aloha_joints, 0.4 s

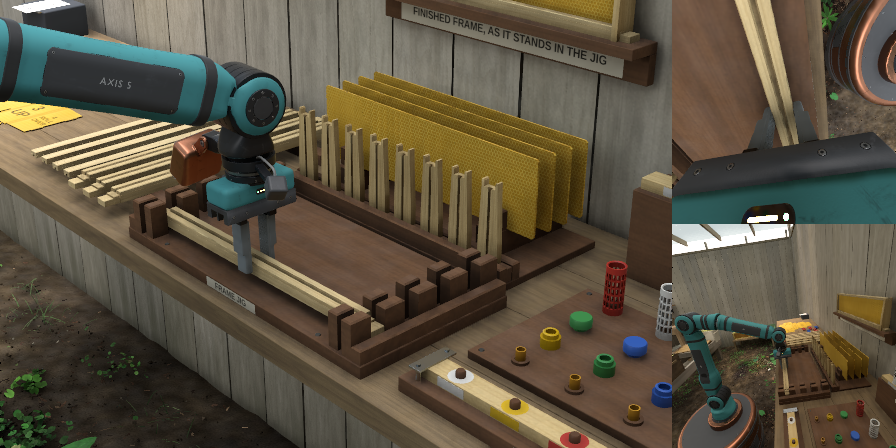R joints 22 -4 114 -2 70 -95, 560 -213 866, -1 -3 -100, -96 29 0, 27. Base. Camera -499 -1037 1550, 76 50 -43, 54 -84 -2
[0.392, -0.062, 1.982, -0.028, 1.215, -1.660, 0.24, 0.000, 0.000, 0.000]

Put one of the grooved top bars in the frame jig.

[0.405, -0.057, 2.002, 0.005, 1.187, -1.685, 0.00, 0.000, 0.000, 0.000]
